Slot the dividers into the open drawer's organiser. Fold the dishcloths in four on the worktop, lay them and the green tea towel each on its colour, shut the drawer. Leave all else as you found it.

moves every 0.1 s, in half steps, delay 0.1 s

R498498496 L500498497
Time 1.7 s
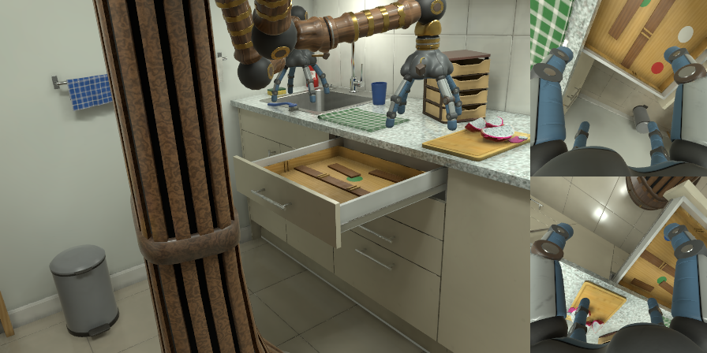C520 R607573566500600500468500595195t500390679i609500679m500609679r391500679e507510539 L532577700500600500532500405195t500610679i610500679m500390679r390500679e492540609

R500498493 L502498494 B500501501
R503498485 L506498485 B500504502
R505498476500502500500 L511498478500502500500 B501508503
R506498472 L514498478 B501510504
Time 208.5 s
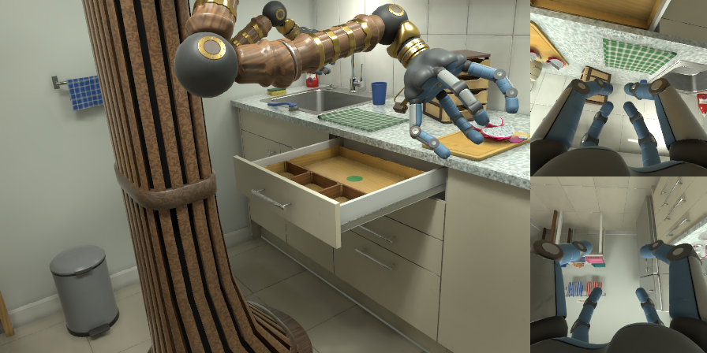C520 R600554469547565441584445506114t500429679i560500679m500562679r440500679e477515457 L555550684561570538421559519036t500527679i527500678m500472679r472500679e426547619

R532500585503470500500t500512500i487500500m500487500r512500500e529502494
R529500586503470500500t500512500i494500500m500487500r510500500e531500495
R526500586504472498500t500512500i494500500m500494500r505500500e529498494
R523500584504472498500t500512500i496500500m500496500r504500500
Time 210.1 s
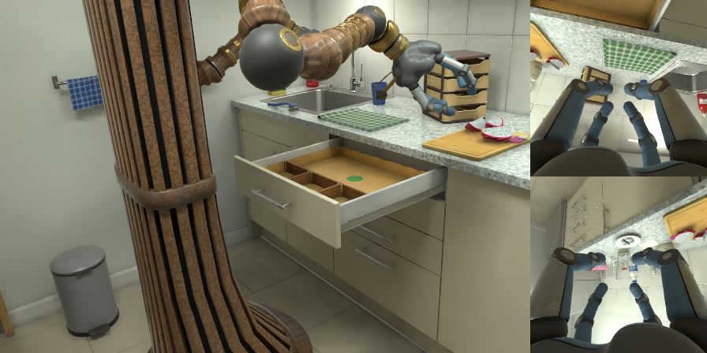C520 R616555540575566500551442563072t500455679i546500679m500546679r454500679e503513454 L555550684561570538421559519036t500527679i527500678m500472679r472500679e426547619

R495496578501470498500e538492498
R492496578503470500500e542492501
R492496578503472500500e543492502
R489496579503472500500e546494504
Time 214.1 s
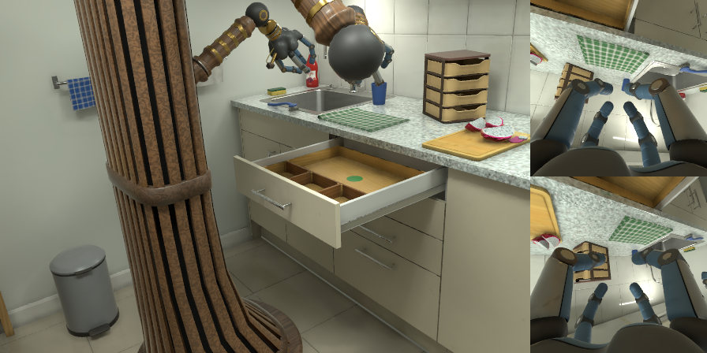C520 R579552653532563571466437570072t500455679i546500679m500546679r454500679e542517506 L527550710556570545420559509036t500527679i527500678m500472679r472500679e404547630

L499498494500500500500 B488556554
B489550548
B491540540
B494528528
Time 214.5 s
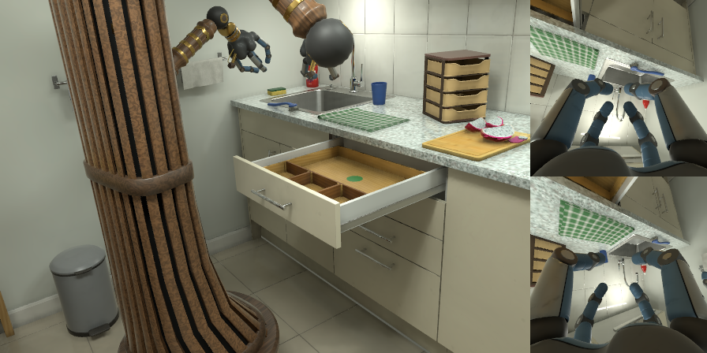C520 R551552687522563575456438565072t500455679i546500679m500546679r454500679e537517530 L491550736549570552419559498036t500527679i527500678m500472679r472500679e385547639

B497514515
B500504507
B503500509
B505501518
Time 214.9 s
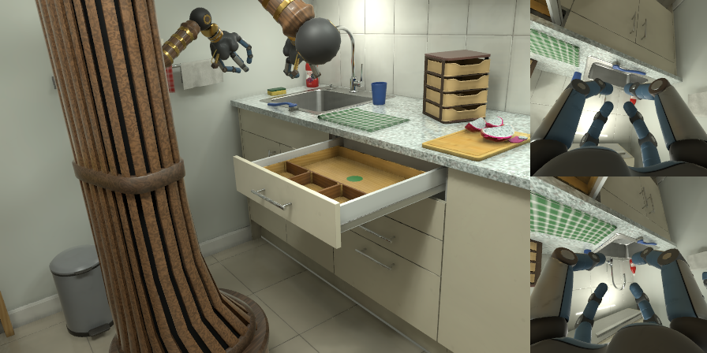C520 R539552698518563576453438563072t500455679i546500679m500546679r454500679e534517541 L477550744546570555420559493036t500527679i527500678m500472679r472500679e377547642

B507503529
B509505538
B511507546
B512508554
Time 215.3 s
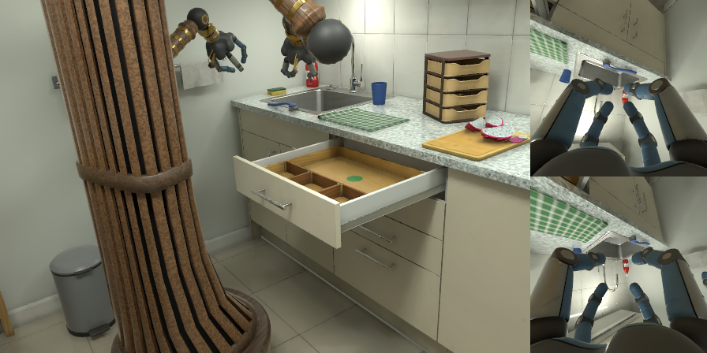C520 R534552711511563577448437558072t500455679i546500679m500546679r454500679e541517555 L468550751541570559420558486036t500527679i527500678m500472679r472500679e375547641

B514508561
B515508566
B516508571
B517509575
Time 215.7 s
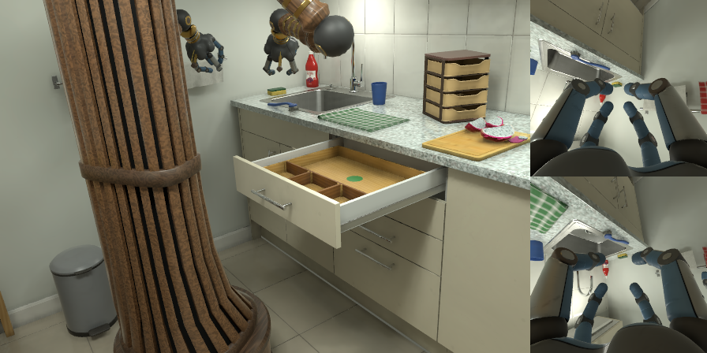C520 R510552742495563578437437546072t500455679i546500679m500546679r454500679e551517596 L438550768528570566425559470036t500527679i527500678m500472679r472500679e369547641

B518509578
B518510580
B518510581
B518510580
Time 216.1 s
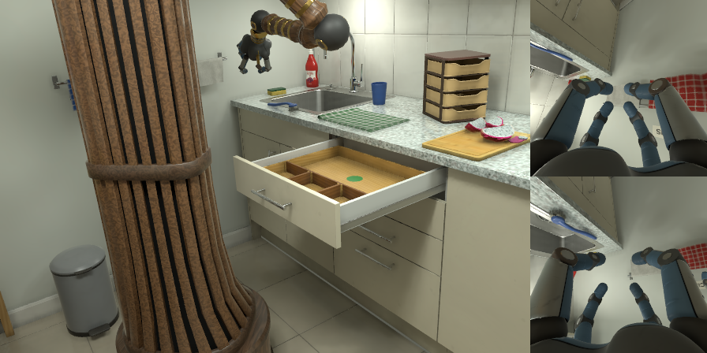C520 R477552771476563574428438530072t500455679i546500679m500546679r454500679e551517639 L400550779512570571434559453036t500527679i527500678m500472679r472500679e364547639

B517510577
B517510574
R498498496 B516509569
B515508564
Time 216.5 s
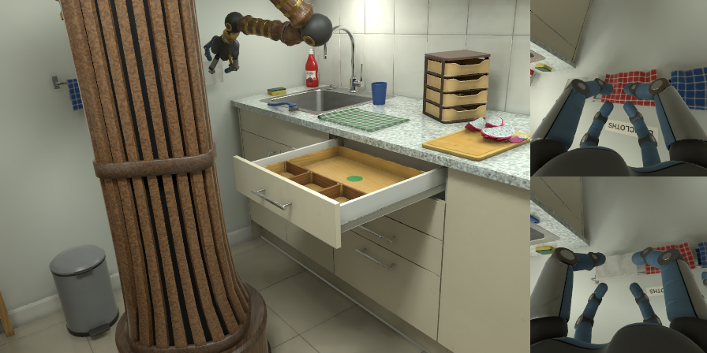C520 R443552789462563568423438514072t500455679i546500679m500546679r454500679e544517669 L366550781497570572445559440036t500527679i527500678m500472679r472500679e360547637

B513507558
B511506551
B509505543
B508504534
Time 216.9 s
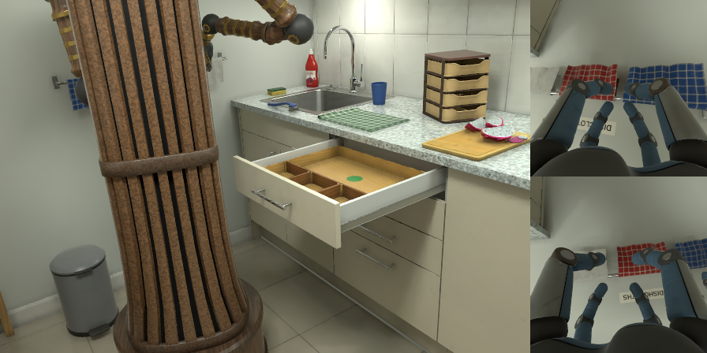C520 R408552799449563559422438499072t500455679i546500679m500546679r454500679e530517704 L334550776483570570458559431036t500527679i527500678m500472679r472500679e356547633

B506502525
B504501516
hold
hold
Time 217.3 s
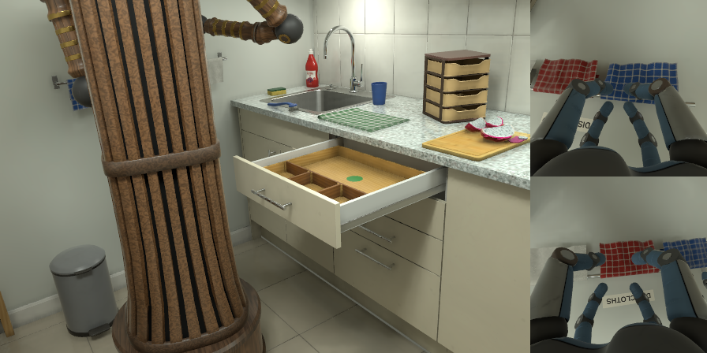C520 R396552801445563555422438494072t500455679i546500679m500546679r454500679e525517712 L324550773479570568462559428036t500527679i527500678m500472679r472500679e356547632

hold
hold
hold
hold
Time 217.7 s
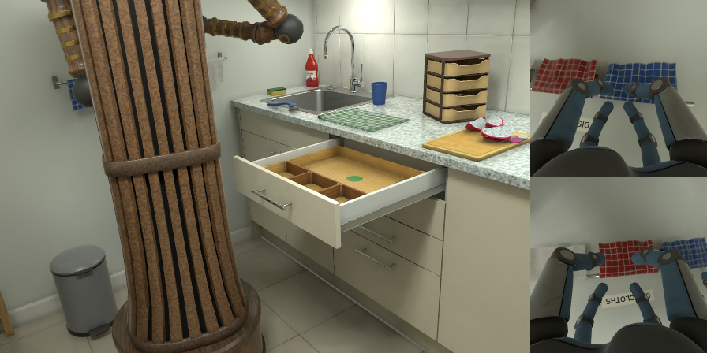C520 R396552801445563555422438494072t500455679i546500679m500546679r454500679e525517712 L324550773478570568462559428036t500527679i527500678m500472679r472500679e356547633

R498502499 L498502499
R500508497e500510500 L500508497e499510502
R501518496e499522502 L501520496e499522502
R498528496e500534503 L499530494e498534503
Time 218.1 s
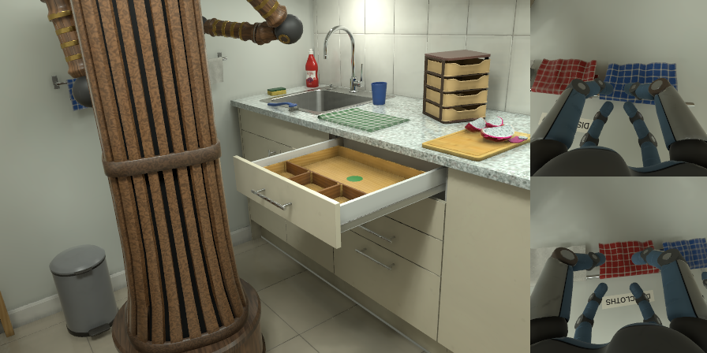C520 R396553801445563555422438494072t500455679i546500679m500546679r454500679e525517712 L324551773478570568462559428036t500527679i527500678m500472679r472500679e356548633

R498538496e499540502 L498538496e498540503
R497548498e498544499 L497548498e500542500
R498550499e498544499 L498550499e501542498
R500546497e500542500 L500546497e500542500
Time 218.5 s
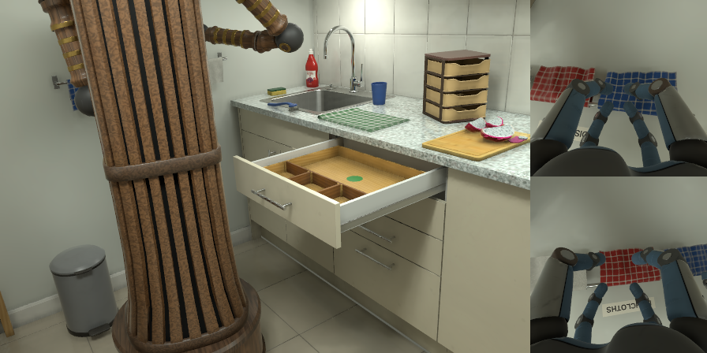C520 R396562801445563555422438494072t500455679i546500679m500546679r454500679e525526712 L324560773478570568463559428036t500527679i527500678m500472679r472500679e356556632

R501540496e500542500 L498540496e499542502
R500538497e499542502 L498540496e498542503
R498540496e498542503 L498540499e498542503
R497538498e499540504 L498538499e496542505
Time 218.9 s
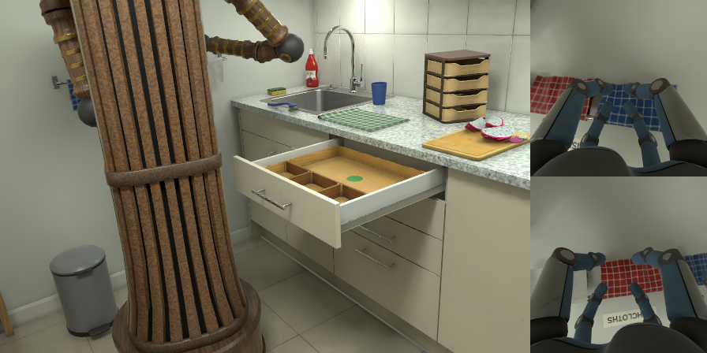C520 R396572801445563555422438494072t500455679i546500679m500546679r454500679e525535711 L324570773478570568462559428036t500527679i527500678m500472679r472500679e356565632

R498538499e500540503 L497538498e498542503
R500540497e499540502 L498540496e499542502
R498540496e500542500 L500540497e499542502
R498538496e499540502 L500540497e498542503
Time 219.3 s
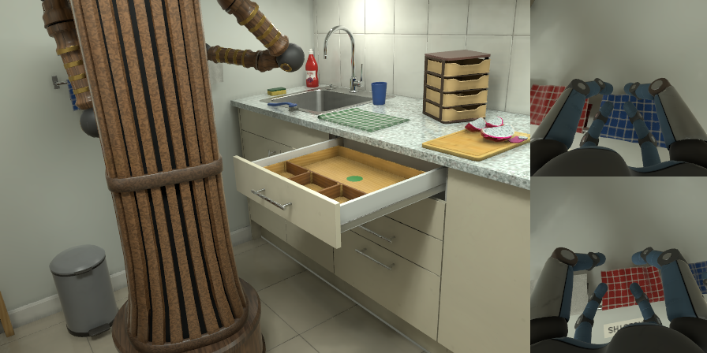C520 R396581801445563555422438494072t500455679i546500679m500546679r454500679e525544711 L324579773478570568463559428036t500527679i527500678m500472679r472500679e356574632

R500538497e500540503 L500538497e498542503
R500536497e500540503 L500536497e498542503
R500536497e499540502 L497538498e498542503
R498538499e499540502 L497540498e496542502
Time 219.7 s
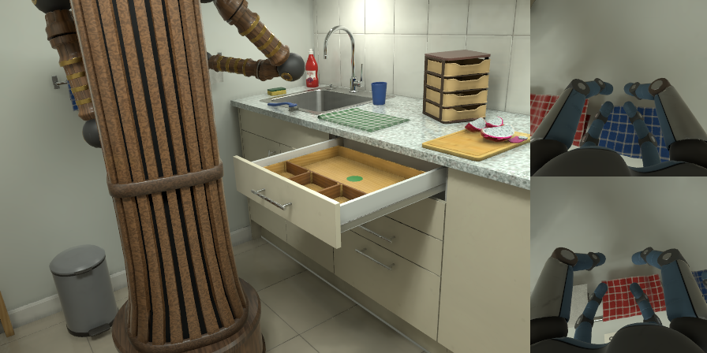C520 R396590801445563555422438494072t500455679i546500679m500546679r454500679e525553711 L324588773478570568462559428036t500527679i527500678m500472679r472500679e356583632

R497538498e499540502 L500538497e496542502
R498538496e499540502 L500536497e498540503
R500532497e500538503 L500532497e496540505
R500522497e501532506 L500524497e494538508
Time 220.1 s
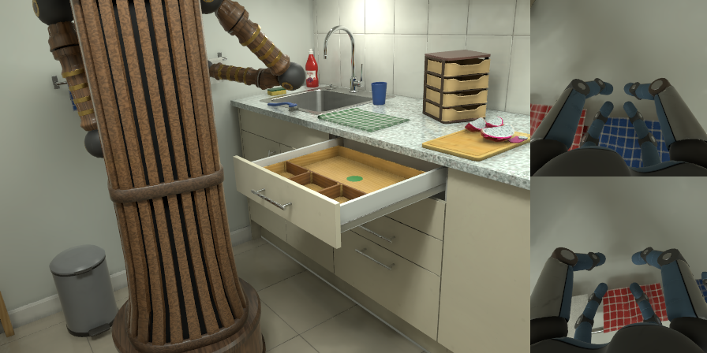C520 R396600801445563555422438494072t500455679i546500679m500546679r454500679e525564711 L324597773478570568462559428036t500527679i527500678m500472679r472500679e356594632

R500510497e501518506 L500512497e495524506
hold
hold
hold
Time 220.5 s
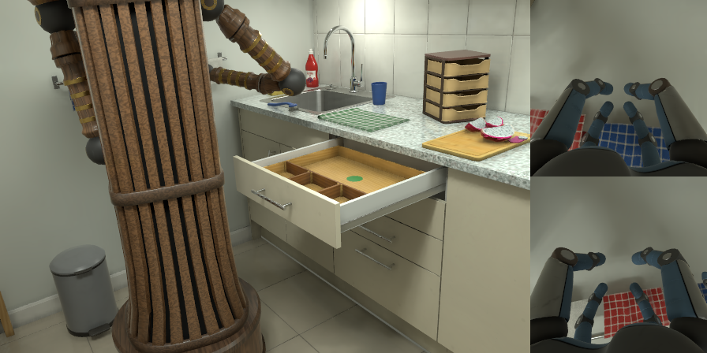C520 R396602801445563555422438494072t500455679i546500679m500546679r454500679e525567712 L324600773478570568462559428036t500527679i527500678m500472679r472500679e356597633

hold
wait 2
Le490502500
L497500498
Le483502500
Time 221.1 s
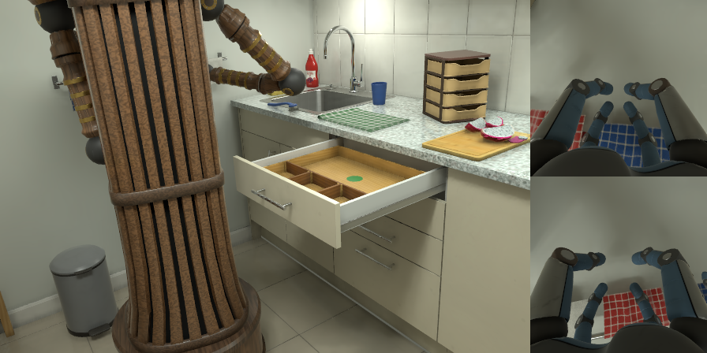C520 R396602801445563555422438494072t500455679i546500679m500546679r454500679e525567712 L324600773478570568462559428036t500527679i527500678m500472679r472500679e355597633

hold
Re502494507 Le484502501
Re511480523
Re518468536
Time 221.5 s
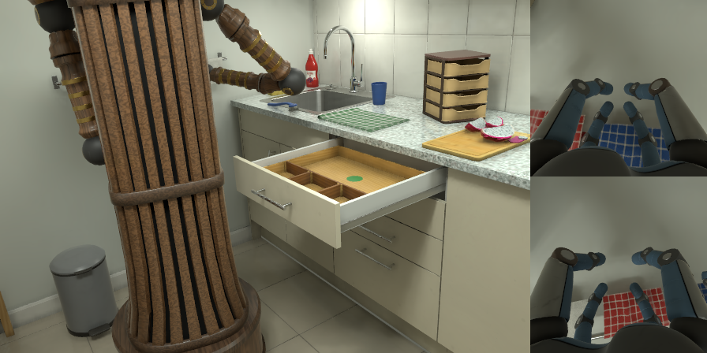C520 R396602801445563555422438494072t500455679i546500679m500546679r454500679e526565714 L324600773478570568462559428036t500527679i527500678m500472679r472500679e352597632

Re519462541
Re518460540
Re515458541
Re513458539 Lt500501500i501500500m500499500r499500500
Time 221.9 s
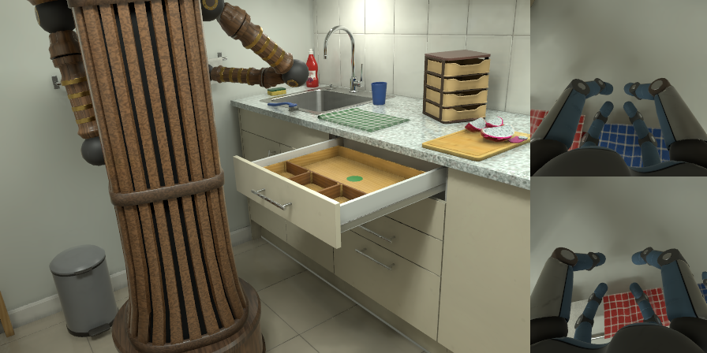C520 R396602801445563555422438494072t500455679i546500679m500546679r454500679e530556722 L324600773478570568462559428036t500527679i527500678m500472679r472500679e352598632

R497500498e510466534 L500500497t500507500i507500500m500494500r494500500
R498498499502500501500e506478522 L500500500502500501500t500512500i512500500m500488500r488500500
R497498500503500502500e504492508 L502500501505500504500t500516500i516500501m500484500r484500500
R496498502508500503500e500504493 L502498504508500503500i513500501r487500500
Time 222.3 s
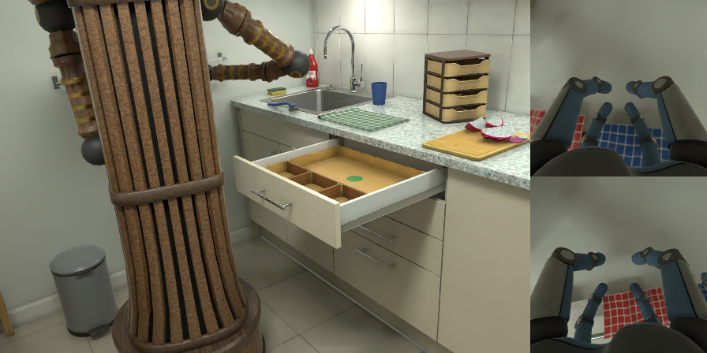C520 R396602801445562556422437494072t500455679i546500679m500546679r454500679e532552727 L324600773478569569462559428048t500534679i533500678m500467679r467500679e352598632

R495498506511500505500e497516480 L502498507511500505500
R494500508511500508500e496524472 L503502510511500508500i503500500m500497500
R492500511513498509500e492530467 L506502512516500509500
R492500514517498510500e490534460 L507500515519500511500
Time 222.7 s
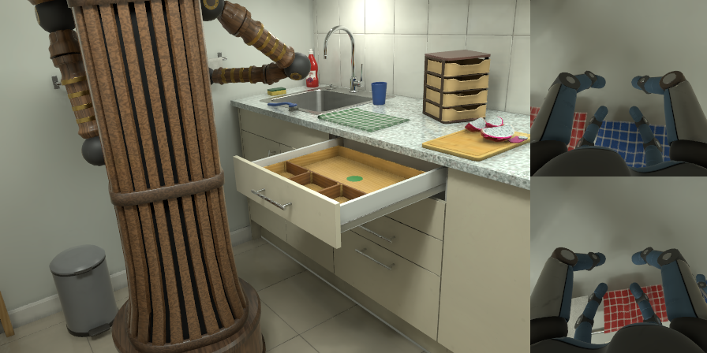C520 R395602803443556559425435489072t500455679i546500679m500546679r454500679e532554723 L325600775475564573460562432071t500546679i546500679m500455679r455500679e354597629

R491500516519500511500 L507502515521502513500
R491500516521500513500 L507502518522502514500
R490500517521500513500 L506502519522500514500e495496479
R489500519521500513500 L507502520522500514500e490498483
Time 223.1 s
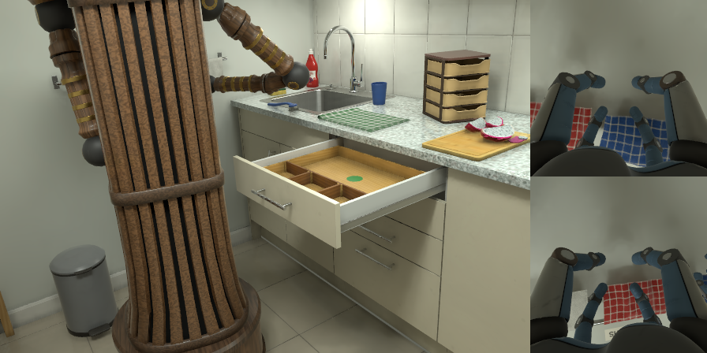C520 R393602807438543566431431480072t500455679i546500679m500546679r454500679e529563713 L326600780471550582453567442072t500546679i546500679m500454679r454500679e356596623

R489500519521500513500 L509502522522500514500
R490500517521500513500 L507504520522500514500
R490500517522500514500 L507502520524502515500
R490500517522500514500 L506502519525502513500e500500497
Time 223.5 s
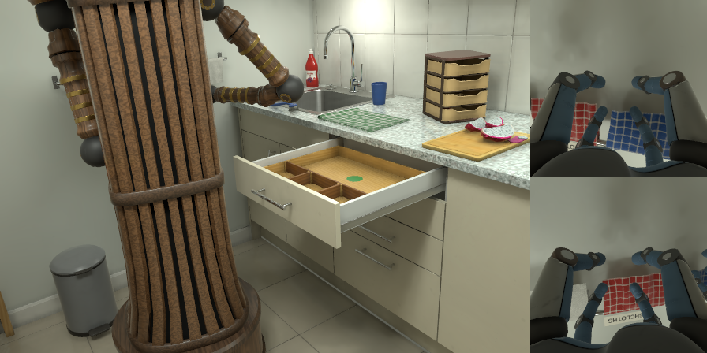C520 R391601812435526571437429469072t500455679i546500679m500546679r454500679e521573702 L328600785466533588446570453072t500546679i546500679m500454679r454500679e356595620

R489500519521500513500 L509502519523500512500e492502504
R489500519521500513500 L507502520522500514500e495502511
R491500518519500511500 L506504519521500513500e498504513
R493500517516500512500 L505502516519502511500e497504515
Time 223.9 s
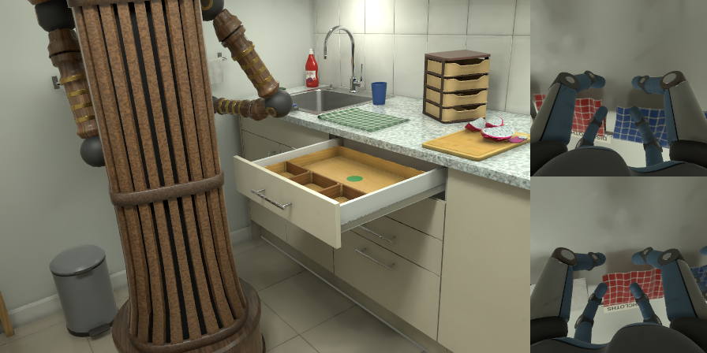C520 R388601817433508573444429457072t500455679i546500679m500546679r454500679e508584690 L330600790464513592439571466072t500546679i546500679m500454679r454500679e356595621

R492498514515500511500 L505500516517502510500
R491500513516500509500 L504500515517500510500
R491500513516500509500 L505502514516500512500
R491500516517500510500 L505502516516500512500
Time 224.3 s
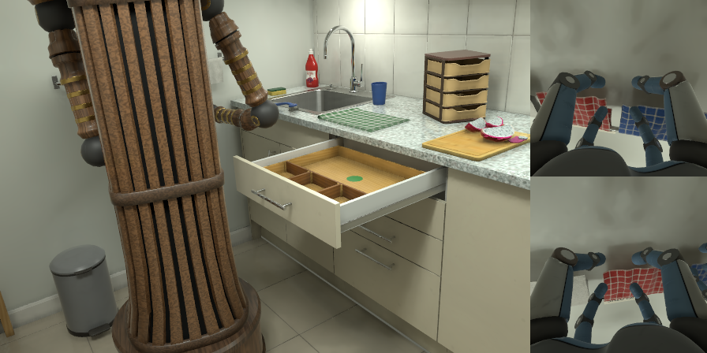C520 R387601821432494573450431448072t500455679i546500679m500546679r454500679e494591685 L331600795465498593433570476072t500546679i546500679m500454679r454500679e354596625

R490500517519500511500 L503500520521500513500
R489500519521500513500 L505500521523502512500
R489500522521500513500 L508500523523502512500
R489500522519500514500 L508500523522500514500
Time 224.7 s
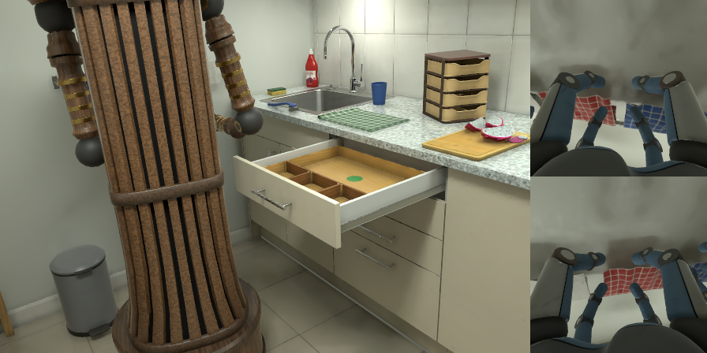C520 R385600825433478571456435438072t500455679i546500679m500546679r454500679e478596684 L333600799466481592426566486072t500546679i546500679m500454679r454500679e346598631

R489500522519500514500 L506500522522500514500
R490498520521500513500 L507502520522502514500
R490500517519500511500 L506500522521502513500
R488502516519500511500 L508500523521500513500
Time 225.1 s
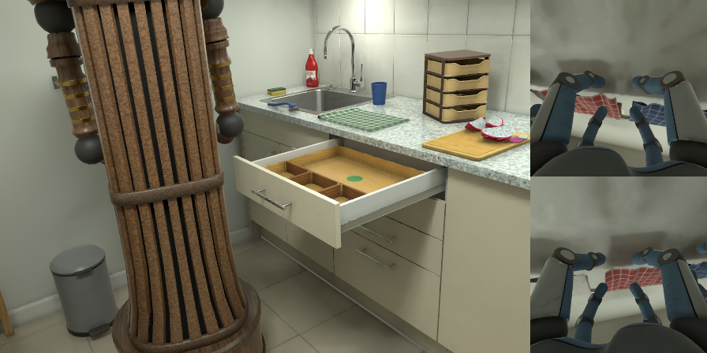C520 R383600830436460566462441428072t500455679i546500679m500546679r454500679e459598688 L335600804469463588420560497072t500546679i546500679m500454679r454500679e342599643

R487502518519500511500 L506500522522500514500
R486500522518498513500 L506502522521500513500
R491496523518498513500 L506502522521500513500
R492496521519500511500 L507500520518502513500
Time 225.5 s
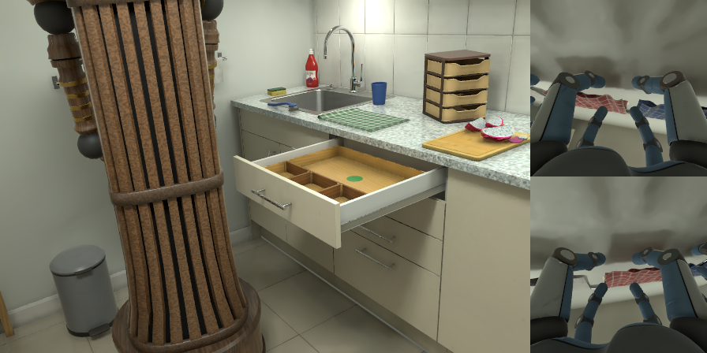C520 R380601834440446559468449420072t500455679i546500679m500546679r454500679e432595698 L336600809474446580414551506072t500546679i546500679m500454679r454500679e339598658

R491498516516500509500 L507500518515502511500
R493496512512500507500 L505500514514500508500
R497496508511500505500 L503498510512500507500
R498496506509498504500 L502498507508500506500
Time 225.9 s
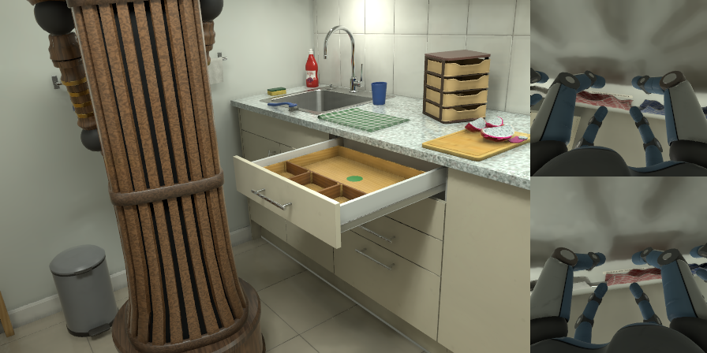C520 R379600838444435552471457414072t500455679i546500679m500546679r454500679e423589714 L338600813479435573411543513072t500546679i546500679m500454679r454500679e337595672

R498496503506498502500 L502498504505500504500
hold
R500496497500500500500
L500498497
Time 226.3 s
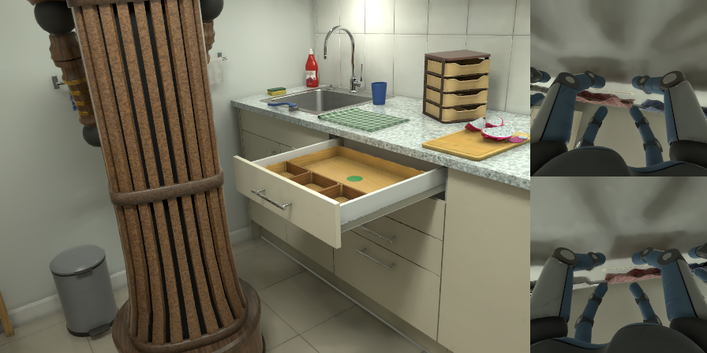C520 R378600839446431548473460412072t500455679i546500679m500546679r454500679e422586721 L338600815481431570409540515072t500546679i546500679m500454679r454500679e337593678

hold
hold
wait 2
R501498498 L501498498
hold
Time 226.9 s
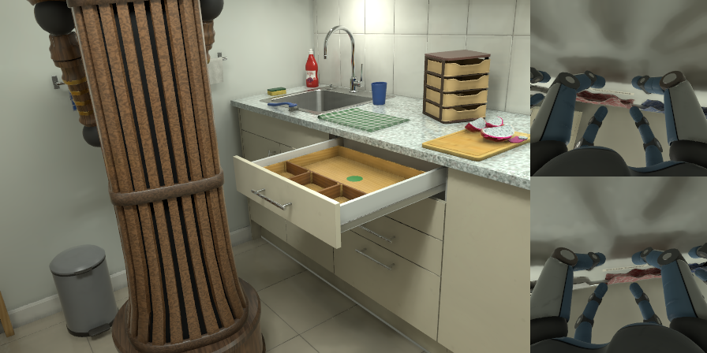C520 R378600839446431548473460412072t500455679i546500679m500546679r454500679e422586721 L338600815481431570410540515072t500546679i546500679m500454679r454500679e337594678

hold
R500492497i499500500m500499500r501500500 L500492497t500499500i498500500m500501500r501500500
R500486497t500504500i495500500m500495500r505500500 L500486497t500495500i494500500m500505500r505500500
R501480496 L500480497
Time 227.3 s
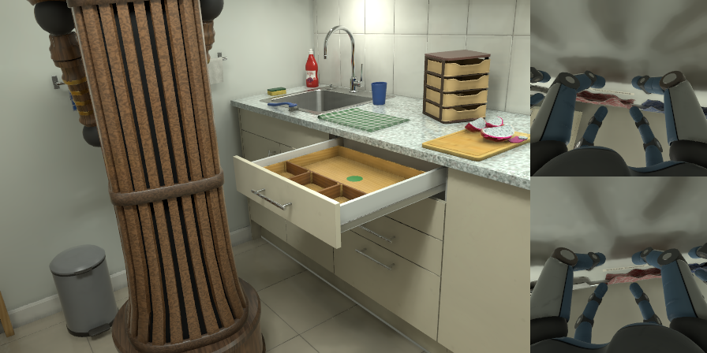C520 R378599840446431548473460412071t500455679i546500679m500546679r454500679e422586721 L339600815481431570410540515071t500545679i545500679m500454679r454500679e337594678

R502472497t500504500i495500500m500495500r505500500 L500474497502500501500t500496500m500504500r505500500
R501470498i496500499m500496499r503500499 L501470498t500495498i492500497m500508497r508500497
R500472497t500505498i492500497m500492497r508500497 L502470497t500499500i499500500m500501500r501500500
R500472497t500501500i498500500m500498500r501500500 L501472496
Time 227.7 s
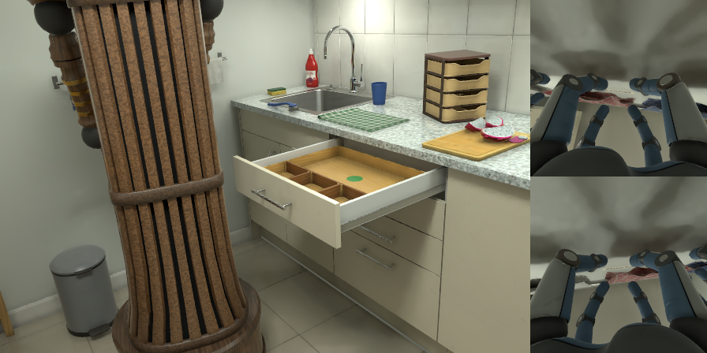C520 R378594840446431548473460412060t500460678i539500678m500539678r461500678e422588716 L339594815481431570409539515056t500538678i537500678m500462678r462500677e337595674

R501470498t500502499i496500499m500496499r504500499 L498472496i503500501
R500470497t500498502i504500502m500504502r497500502 L500470497
R502472497t500499501 L501472498
R501478496502500501500 L501480498
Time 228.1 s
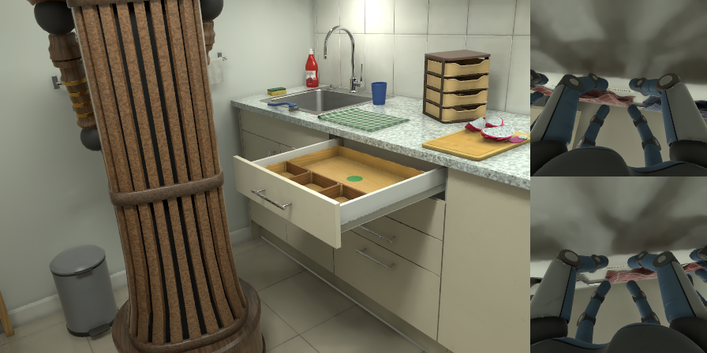C520 R378588840446431548473460412055t500461678i536500678m500536678r463500678e422589713 L338589815481431570409539515060t500540679i539500679m500460679r460500679e337595671

R500484497 L500486497
Rr499500500 L500492497
R500496497
hold
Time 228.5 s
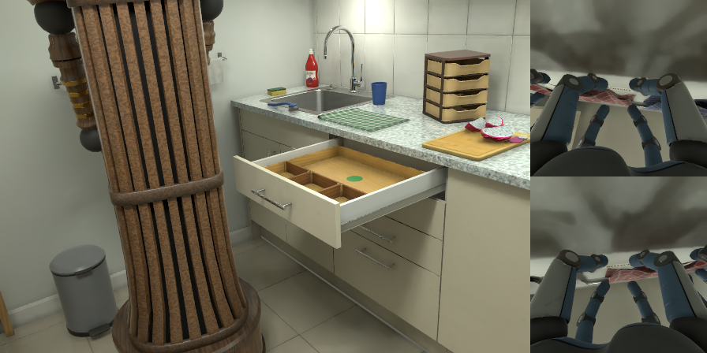C520 R378585840446431548473461412060t500460679i540500679m500540679r461500679e422590711 L338586815481431570409539515060t500540679i540500679m500460679r460500679e337596669

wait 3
Rt500505500i494500500m500494500r505500500 Lt500495500i495500500m500505500r504500500
hold
Rt500505500i494500500m500494500r505500500 Lt500495500i495500500m500505500r504500500
Rt500505500i494500500m500494500r505500500 Lt500495500i495500500m500505500r504500500
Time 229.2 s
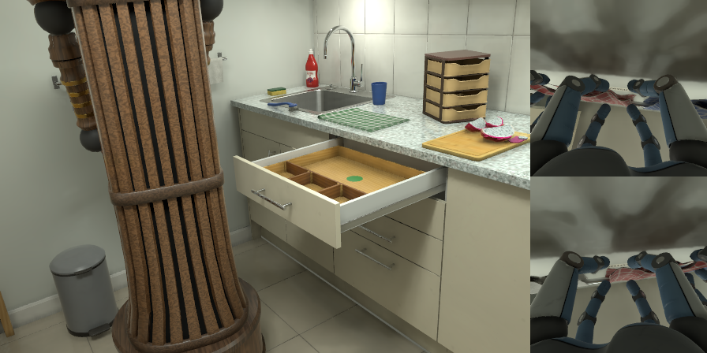C520 R378585839446431548473461412050t500465679i535500679m500535679r464500679e422590711 L338586815482431570409539515051t500535679i536500679m500464679r463500679e337596670

Rt500505500i494500500m500494500r505500500 Lt500496500i495500500m500505500r504500500
Rt500505500i494500499m500494499r505500500 Lt500495500i495500500m500505500r505500500
Rt500505500i494500499m500493499r506500500 Lt500495500i495500500m500505500r505500500
Rt500505500i494500500m500494500r506500500 Lt500495500i495500500m500505500r505500500
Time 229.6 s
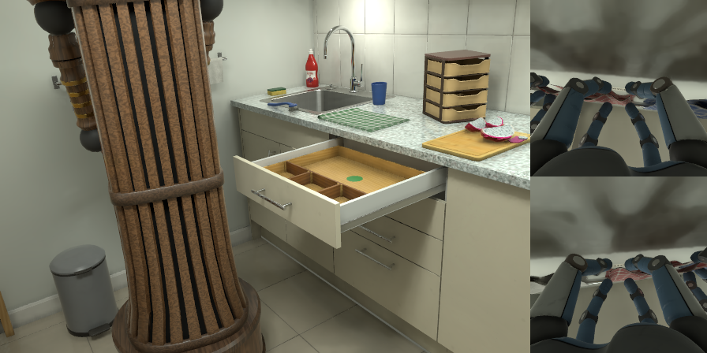C520 R378585839446431548473461412037t500471679i528500679m500528679r470500679e422590711 L338586815482431570409539515040t500529679i530500679m500470679r468500679e337596670

Rt500505500i495500500m500495500r506500500 Lt500495500i495500500m500505500r505500500
Rt500505500i495500500m500495500r506500500 Lt500495500i495500500m500506500r505500500
Rt500505500i494500500m500494500r506500500 Lt500495500i494500500m500506500r505500500
Rt500505500i495500500m500495500r506500500 Lt500495500i494500500m500506500r505500500
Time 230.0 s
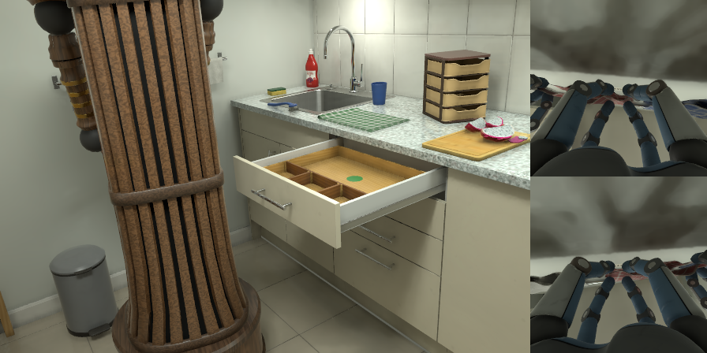C520 R378585839446431548473461412023t500478679i521500679m500521679r478500679e422590711 L338586815482431570409539515025t500522679i523500679m500477679r475500679e337596670

Rt500505500i494500500m500494500r506500500 Lt500495500i494500500m500506500r505500500
Rt500505500i494500500m500494500r506500500 Lt500495500i494500500m500506500r505500500
Rt500505500i494500500m500494500r507500500 Lt500495500i494500499m500506499r505500500
Rt500505500i494500499m500494499r507500499 Lt500495500i494500499m500507499r506500500
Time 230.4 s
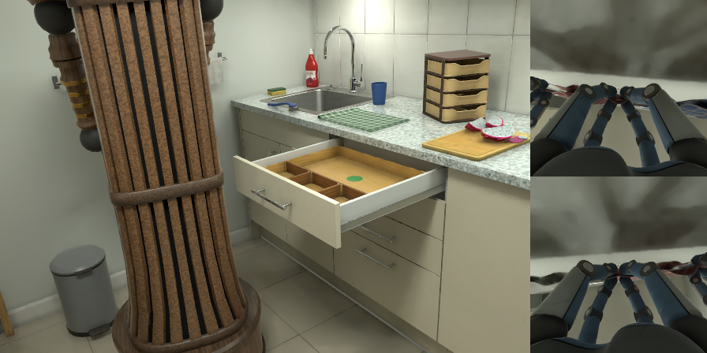C520 R378585839446431548473461412011t500484679i515500680m500515680r484500680e422590711 L338586815482431570409539515014t500517679i517500680m500483680r480500679e337596670

Rt500505500i493500499m500493499r507500499 Lt500495500i494500500m500506500r506500500
Rt500506500i493501499m500493499r508500499 Lt500495500i495500500m500505500r506500500
Rt500507499i492501500m501491500r510499500 Lt500495500i494499499m500507499r506500499
Rt500509498i490501499m501490499r504499497 Lt500494499i492499499m501509500r508501499
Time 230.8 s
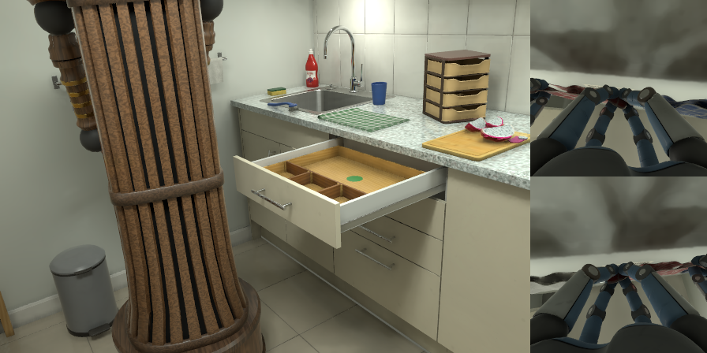C520 R378585839446431548473461412006t500487681i513499681m499512682r487501682e422590711 L338586815482431570409539515005t500512680i513501680m499487681r485499680e337596670

Rt500511499i489501498m501495497 Lt500492499i491499500m501510500r509501498
Rt500514496i484501493m501484493r516498493 Lt500491499i489499499m501504497r504501498
Rt500521485i465501480m502464480r538498482 Lt500486496i483499493m501515493r514501493
Rt500532474i448501463m502448464r553497466 Lt500477485i464499480m502536480r533502480
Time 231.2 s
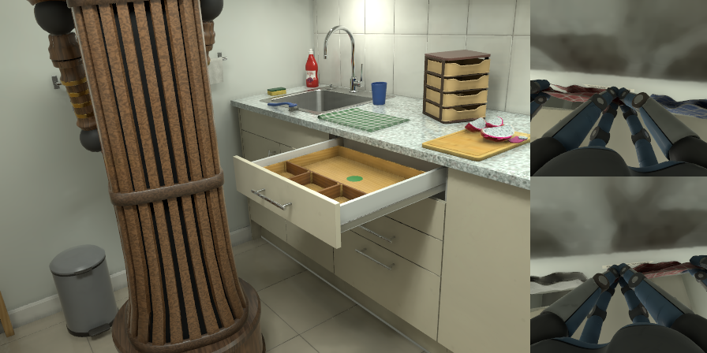C520 R378585839446431548473461412001t500491683i512499684m498512684r487503683e422590711 L338586815482431570409539515002t500509683i512501684m498488684r485497682e337596670

Rt500537471i443501456m501444457r557498457 Lt500468475i449500463m502552464r547503465
Rt500536473i443502456r556499456 Lt500464471i444500456m503557456r551503458
Rm501445457r556499456 Lt500463472
Lr550501459
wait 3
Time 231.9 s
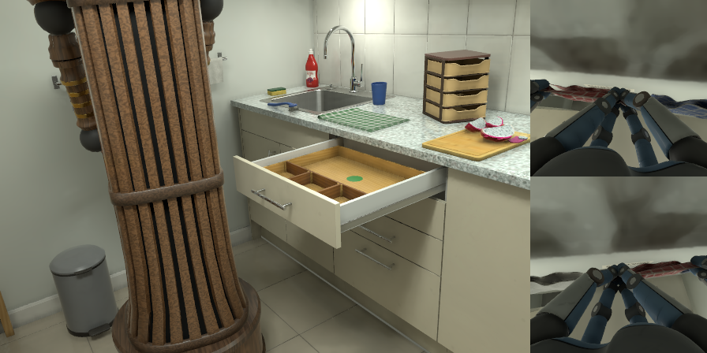C520 R378585839446431548473461412000t500491681i511497684m499509683r490501684e422590711 L338586815482431570409539515000t500510682i510502684m497491683r487499681e337596670

hold
hold
hold
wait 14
R502496494498500499500 L502496494498500499500
